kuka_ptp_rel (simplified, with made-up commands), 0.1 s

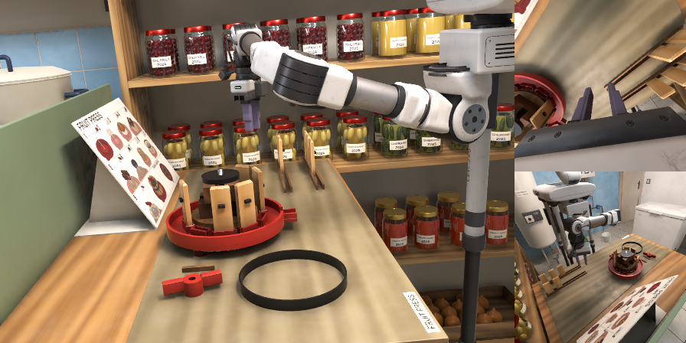R joints -21 107 77 96 71 101 -50, 668 -251 187, -1 0 -100, -49 -87 0, 28. Torso joints 619. Base. Camera 669 1052 432, 0 -96 -27, -100 2 -8

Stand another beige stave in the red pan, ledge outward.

PTP_REL {A1 2.40, A2 -0.75, A3 -0.07, A4 -0.20, A5 0.78, A6 -0.20, A7 6.56}
